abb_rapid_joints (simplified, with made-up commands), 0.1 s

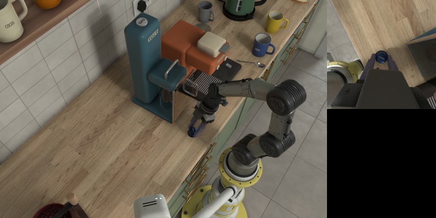R joints 13 -22 25 134 30 42 -98, 221 28 46, 15 30 -94, 89 -46 0, 34. Camera -77 564 1109, 36 -42 -83, -78 -63 -1
MoveAbsJ [13.4,-21.6,25.0,133.8,29.6,41.9,-98.1], v10, fine, tool0;
g_MoveTo 34.5;

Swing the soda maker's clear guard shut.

MoveAbsJ [13.3,-20.9,28.3,134.3,32.6,37.8,-101.8], v150, fine, tool0;
g_MoveTo 32.4;
